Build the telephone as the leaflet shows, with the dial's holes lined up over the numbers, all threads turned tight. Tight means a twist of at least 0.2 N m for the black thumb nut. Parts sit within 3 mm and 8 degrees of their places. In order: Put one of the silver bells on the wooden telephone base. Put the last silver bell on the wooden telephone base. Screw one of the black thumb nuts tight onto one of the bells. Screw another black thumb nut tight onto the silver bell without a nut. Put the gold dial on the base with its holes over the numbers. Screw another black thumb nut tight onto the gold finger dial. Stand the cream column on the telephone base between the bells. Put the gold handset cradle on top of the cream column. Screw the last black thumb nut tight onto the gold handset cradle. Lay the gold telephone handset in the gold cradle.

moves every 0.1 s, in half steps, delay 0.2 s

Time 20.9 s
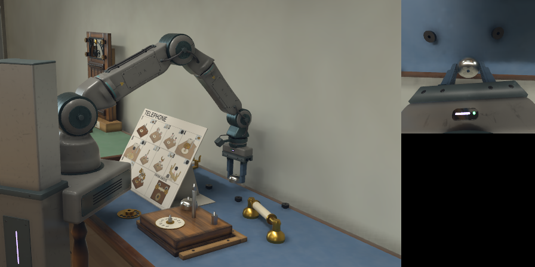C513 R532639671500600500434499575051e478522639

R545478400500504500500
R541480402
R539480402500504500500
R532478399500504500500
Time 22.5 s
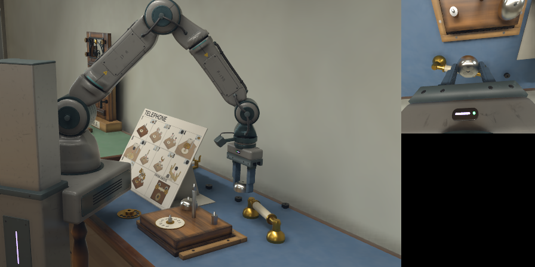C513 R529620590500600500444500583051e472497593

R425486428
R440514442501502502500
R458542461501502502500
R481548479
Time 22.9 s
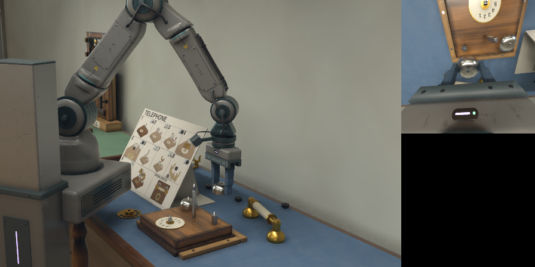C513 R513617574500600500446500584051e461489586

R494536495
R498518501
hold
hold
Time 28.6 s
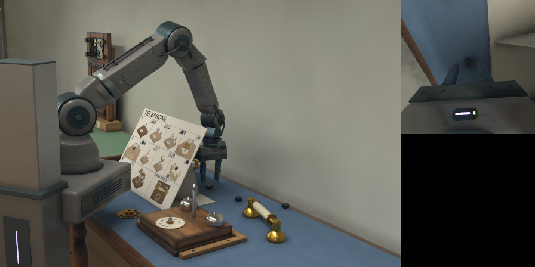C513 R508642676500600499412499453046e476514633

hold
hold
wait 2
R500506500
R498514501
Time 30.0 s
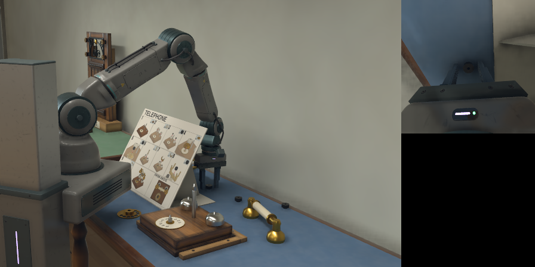C513 R507650676499600499412499453046e478519636

R500498500500498500460
R500500500500500500471
hold
hold
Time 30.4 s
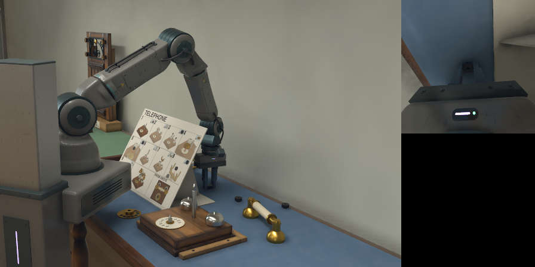C513 R507650676500600499412499453023e478519636

hold
R500488500
R500472500
R499446498500492500500
R502426496500484500500
R512412482501476502500
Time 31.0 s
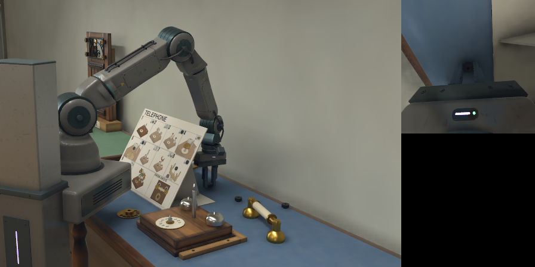C513 R507647676500600499412499453023e477517635

R522412462501468502500
R537432437501462502500
R548456422500460500500
R554476413500460500500
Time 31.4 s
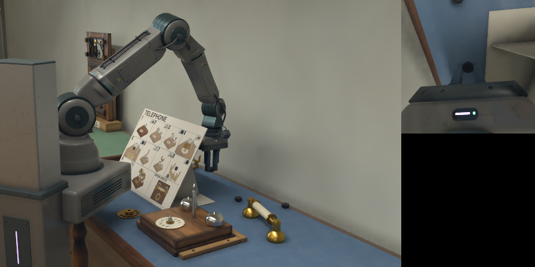C513 R510630672500600500421500439023e474507625

R553482409500458500500
R549484407501456502500
R542482404501452502500
R526482401500446500500
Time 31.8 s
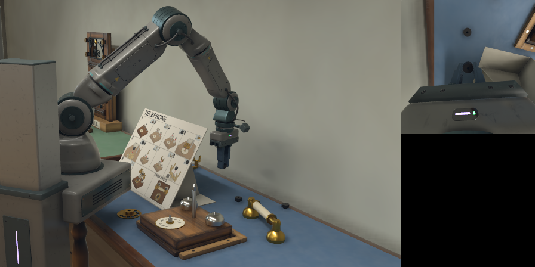C513 R520623655500600500443500418023e476504609

R506480398500442500500
R481480401500442500500
R460480406501442502500
R440480418501446502500
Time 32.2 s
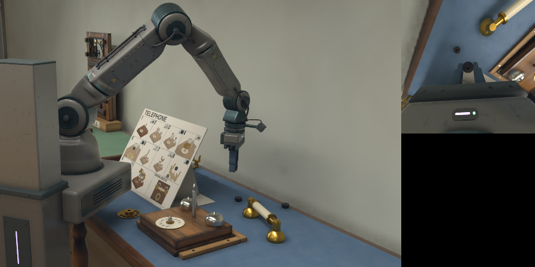C513 R526619634500600499478499403023e476502592

R425482428500452500500
R417482434500458500500
R413484439500464500500
R411486440501466502500e429466452
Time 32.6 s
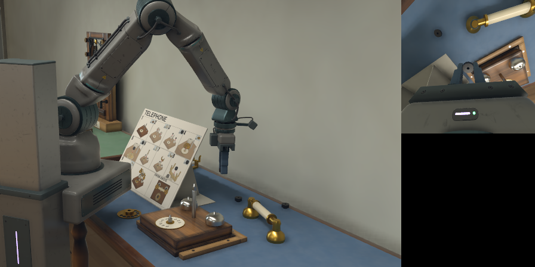C513 R515615616500600500517499401023e466494579

R414492443501468502500e439480438
R433518454501472502500e472504436
R458546468500478500500e512526448
R481550487498488501500e530530469
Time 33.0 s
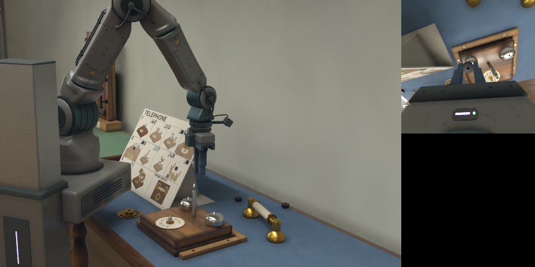C513 R497612603501600500542499409023e451486569

R494536495e526520492
R498518501500498500500e516510501
hold
hold
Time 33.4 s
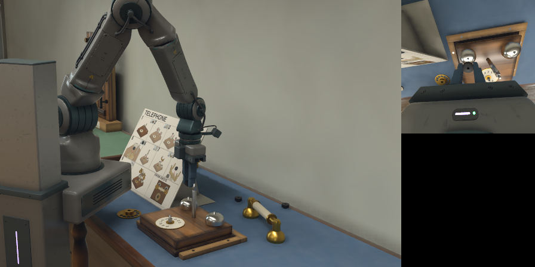C513 R491621598500600499551499414023e455491562

hold
hold
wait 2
R500512500
R500526500500500497500
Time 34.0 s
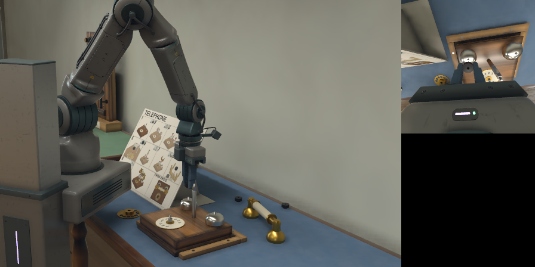C513 R491622599500600500552500414023e455492562

R500534500
R500532500
R500526500
R502520499
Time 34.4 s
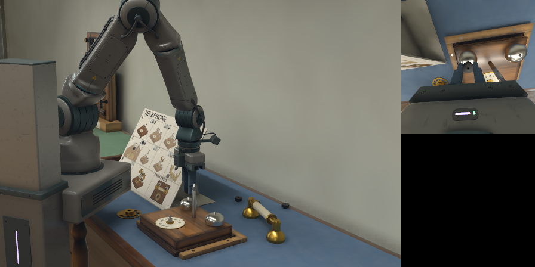C513 R491627599501600500552499414023e459493563

R500510500499500498500
hold
hold
R500504500500530500500
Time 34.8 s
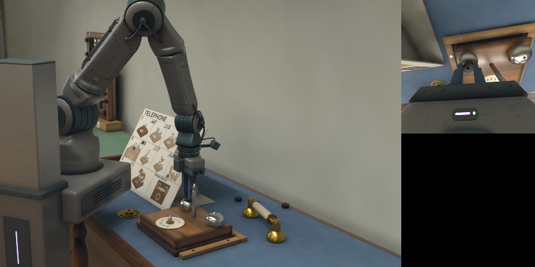C513 R491630599502600500552499414023e462495564

R500504500500562500500
R500504500500590500500
R500504500500610500500
R500504500500620500500
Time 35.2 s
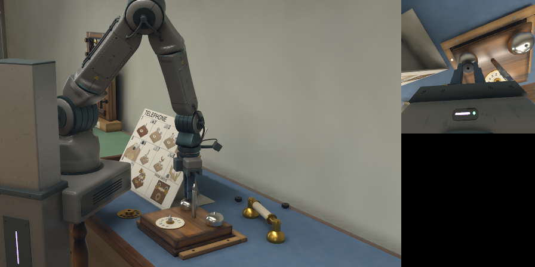C513 R491630599501600500525500403023e462495567

R500504500498622501500
R500504500498622501500
R500504500500622500500
R500502500500622500500
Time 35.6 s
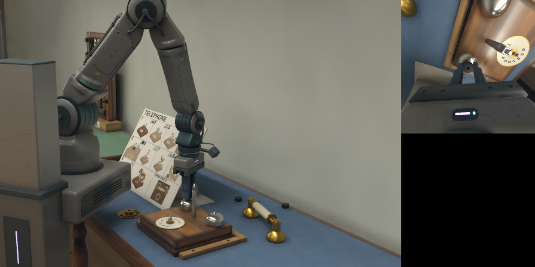C513 R491630599501600500443500418023e462492576

R501502502500622500500
R501502502500622500500
R501502502500620500500
R501502502500620500500
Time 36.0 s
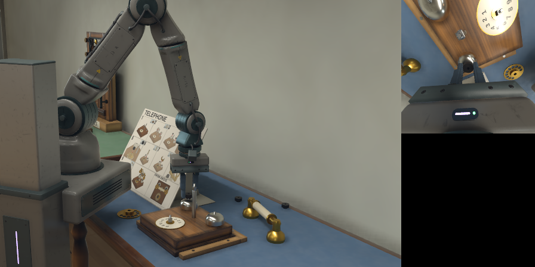C513 R491630599500600500400500491023e462490585

R501502502500622500500
R501502502500622500500
R501502502500622500500
R501502502502622499500
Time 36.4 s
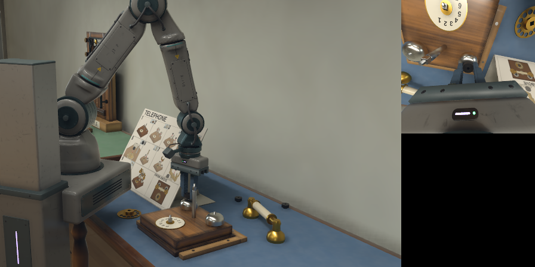C513 R491630599500600500429500570023e462489592

R503502500502622499500
R503502500500622500500
R503502500500622500500
R503502500502622499500
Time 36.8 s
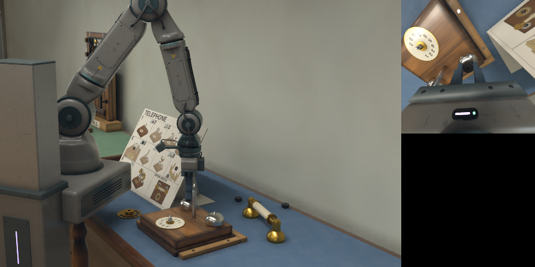C513 R491630599501600501509499600023e461489598

R503502500502622499500
R504500499502622499500
R503500498502622499500
R503500498500622497500e499504530
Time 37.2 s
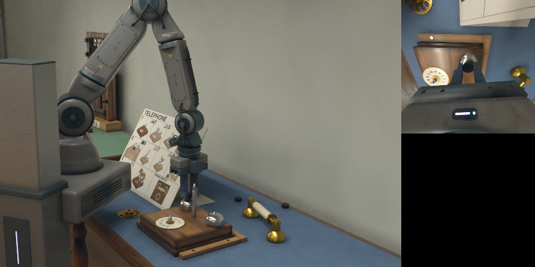C513 R491631599501600501582499557023e461490605

R503500498500622497500
R503500498500622497500
R503500498499622498500
R502500499499622498500
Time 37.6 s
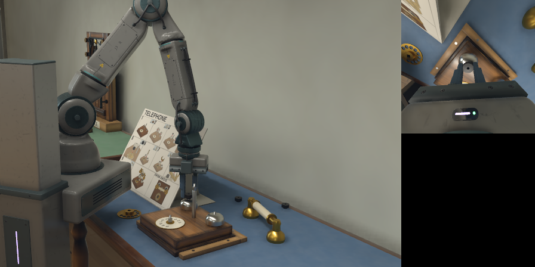C513 R491631598501600500596499473023e461491613

R502500499499622498500
R502500499499622498500
R502500499499616498500
R502500499499592498500
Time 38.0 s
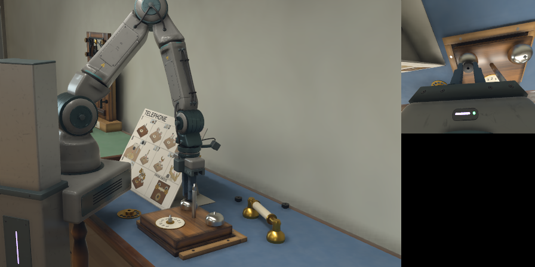C513 R491631598501600500541499409023e460494624

R502500499499562498500
R502500499499532498500
hold
hold
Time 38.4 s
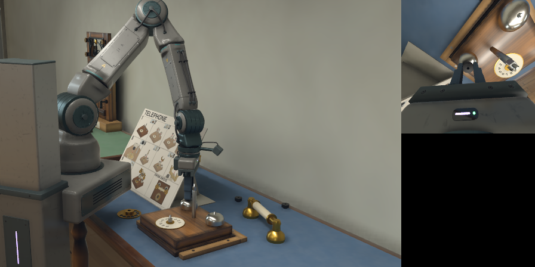C513 R491631598500600500483500402023e460498633

R502500499499500498514
hold
hold
hold
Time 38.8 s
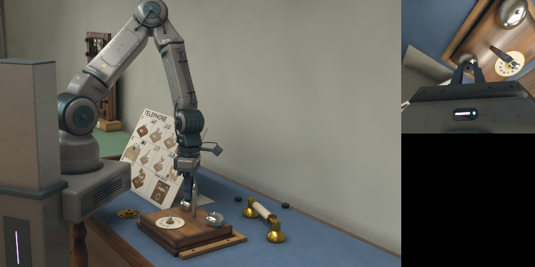C513 R491631598501600500481500402036e460498633

R498498501500494500500
R500500500500470500500
R500500500501442502500
R500500500501412502500e503484459
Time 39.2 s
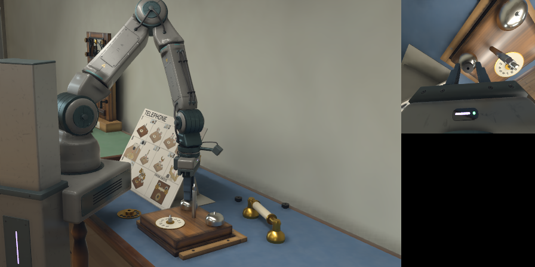C513 R491631598501600499485499401037e459498633

R500500500500392500500
R500500500500384500500
R498500501500382500500
R500500500500382500500
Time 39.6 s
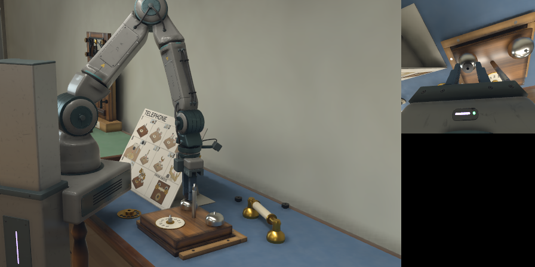C513 R491631598501600500549499413037e460495625

R500500500500382500500
R500500500500382500500
R500500500500382500500
R499500498500382500500
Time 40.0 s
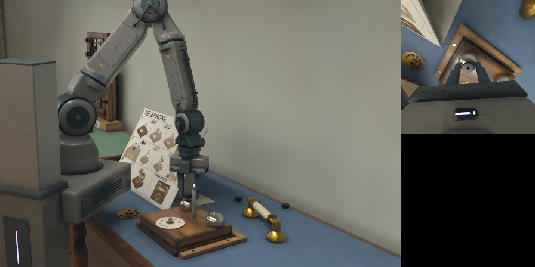C513 R491631599501600500598499481037e461492616

R500500500500382500500
R500498503500382500500
R500498500500382500500
R500500500500382500500
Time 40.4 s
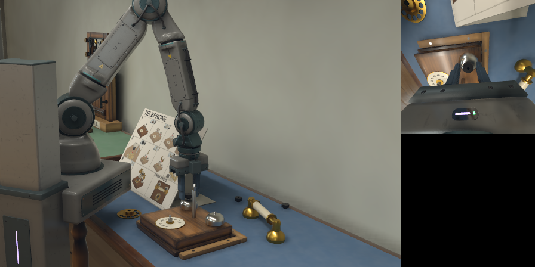C513 R491631599501600501578499563037e461490607

R500502500500384500500
R500500500500384500500
R500500500500382500500
R500500500500382500500e502500464
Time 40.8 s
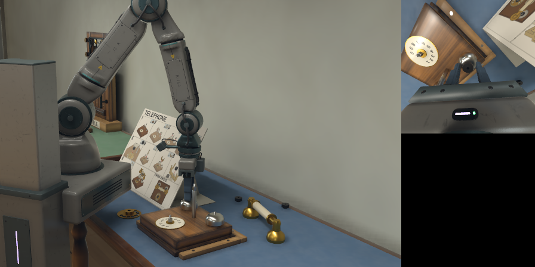C513 R491631599501600501503499600037e461489600

R498500501500382500500
R499500498499382498500
R499500498499382498500
R500500500500384500500
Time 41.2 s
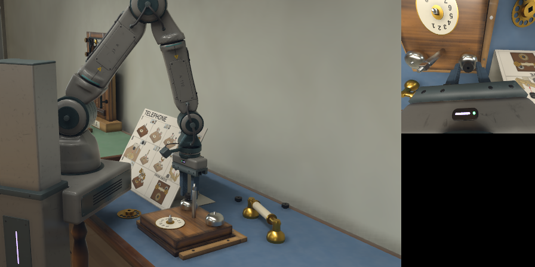C513 R491631599501600501426500567037e462489593

R500500500500384500500
R500500500500382500500
R500500500500382500500
R500500500500382500500
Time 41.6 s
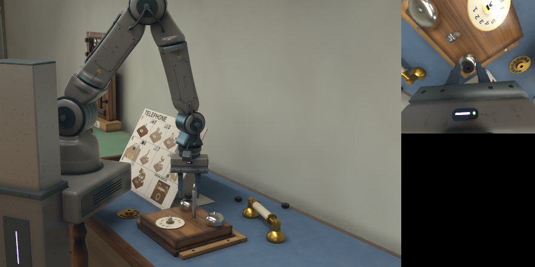C513 R491631599501600501401501487037e462490586

R500500500500382500500
R498500501500382500500
R500500500499388498500
R499500498500412500500e500510461
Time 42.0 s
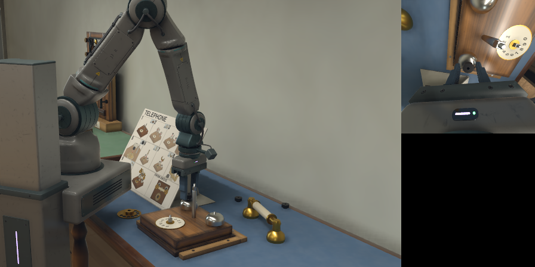C513 R491631599500600500446500416037e462492577

R500500500500440500476
R502500499500468500500
hold
hold
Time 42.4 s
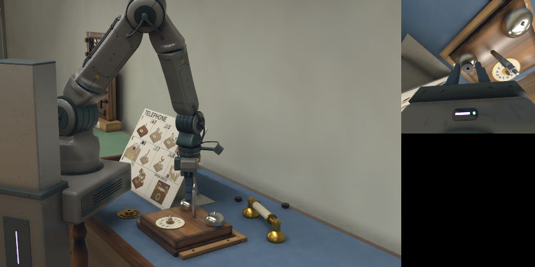C513 R491630599501600500501500400025e462494570

R498500501500506500500
R498500501500530500500
R498500501500558500500
R498500501500588500500
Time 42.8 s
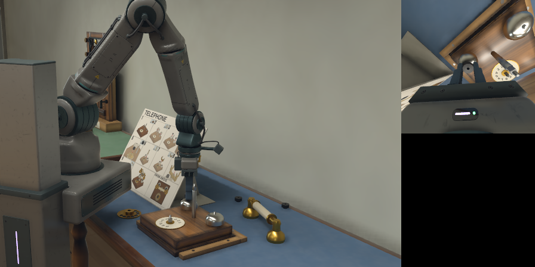C513 R491630599501600500499500400024e462494570

R498500501500608500500
R498500501500618500500
R498500501500620500500
R498500501500620500500
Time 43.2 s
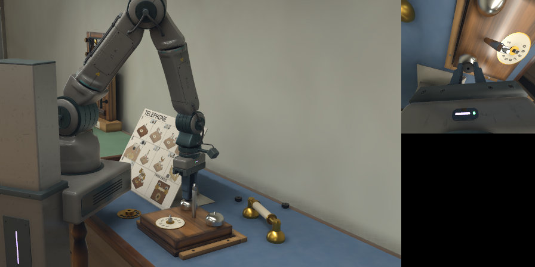C513 R491631598501600500438500421024e462492576

R498500501500620500500
R500500503500620500500
R500500503500620500500
R501500502502618499500
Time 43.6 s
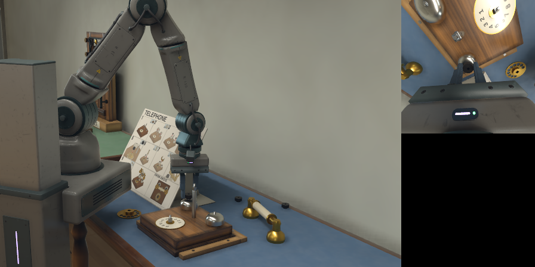C513 R491631598500600500400500497024e462490585

R501500502500618500500
R501500502500618500500
R501500502500618500500
R501500502500618500500
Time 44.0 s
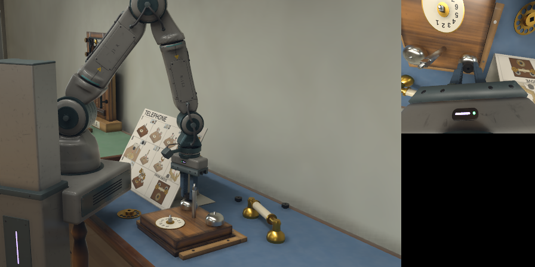C513 R491631598500600501433500574024e462489592

R503500500500618500500
R503500500500618500500
R503500500499618498500
R502500499499618498500
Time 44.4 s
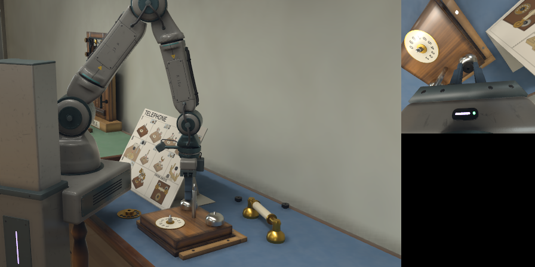C513 R491631599501600501513499599024e461489599

R502498499500618500500
R502498499500618500500
R502498499500618500500
R502498499500618500500
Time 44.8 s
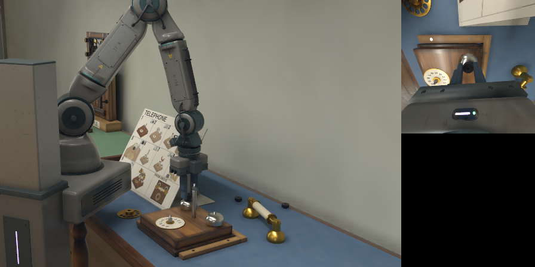C513 R491631599501600501584499554024e461490606

R502498499500618500500e498506538
R500498497500618500500
R500498497500618500500
R500498497500618500500
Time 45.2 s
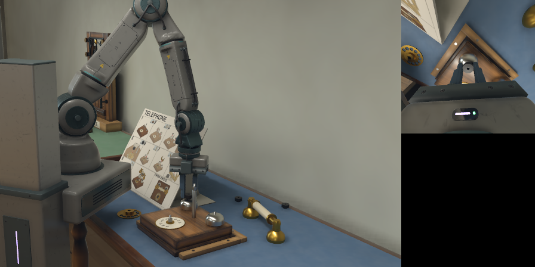C513 R491631599501600500596499471024e461491614

R500498497498618501500
R499498498498618501500
R499498498500614500500
R500498500500590500500
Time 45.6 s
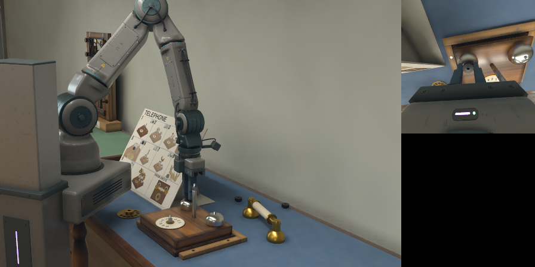C513 R491631599501600500540500408024e460494624

R500498500500562500500
R500498500500532500500
hold
hold
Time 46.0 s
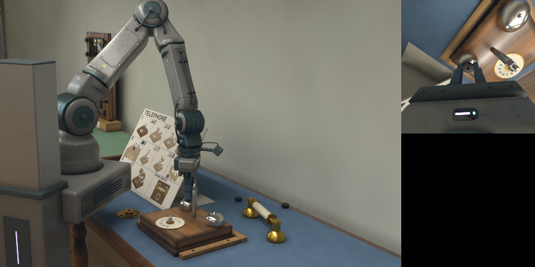C513 R491631598500600500482500402024e460498632

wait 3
R500496500
hold
hold
R500496500500500500513
hold
hold
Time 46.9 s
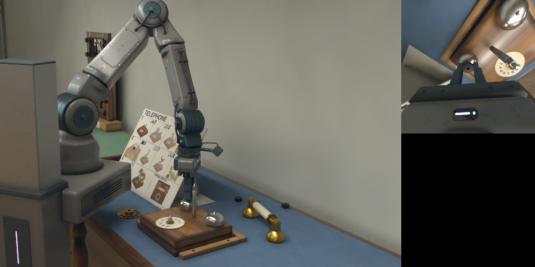C513 R491631598500600500481500402024e460498633

hold
R499500498500484500500
R499500498500458500500
R499500498498426501500
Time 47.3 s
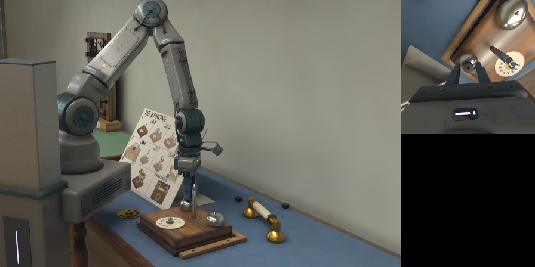C513 R491631599500600500481500402037e459498633

R500500500498400501500
R501500502500386500500e502478447
R500500500500384500500
R500500500500382500500
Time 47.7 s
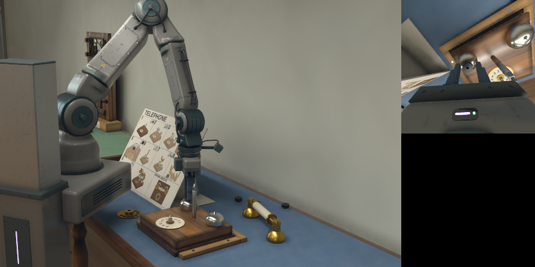C513 R491631598500600499530499405037e460495628

R498500501500382500500
R498500501500382500500
R500500500500382500500
R500500500500382500500
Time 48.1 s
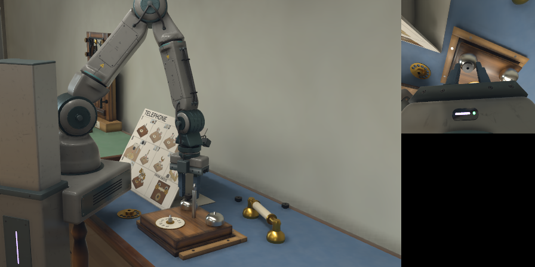C513 R491631599501600500592499460037e460492617

R500500500500382500500
R500498500500382500500
R500498500500382500500
R500500500498382501500
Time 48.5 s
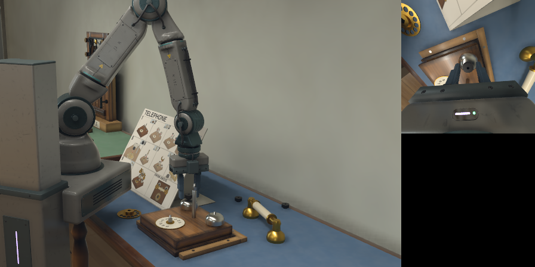C513 R491631598502600500590498544037e461490608

R500500500498382501500
R500500500500382500500
R500500500500382500500
R500500500500384500500
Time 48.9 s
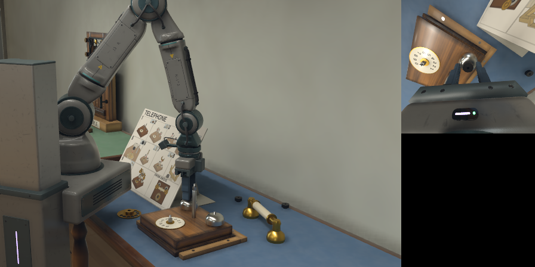C513 R491630599501600500524499597037e461489601

R500500500500384500500
R499500498500382500500
R500500500498382501500
R500500500498382501500
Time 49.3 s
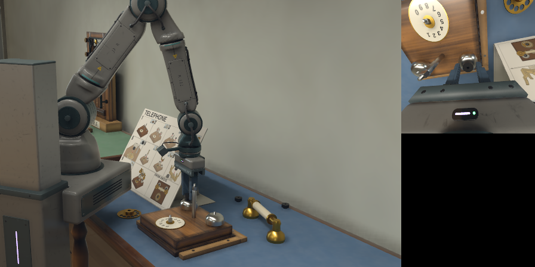C513 R491630599501600501442500581037e461489594

R498500501500382500500
R499500498500382500500
R500500500500384500500
R500500500500384500500
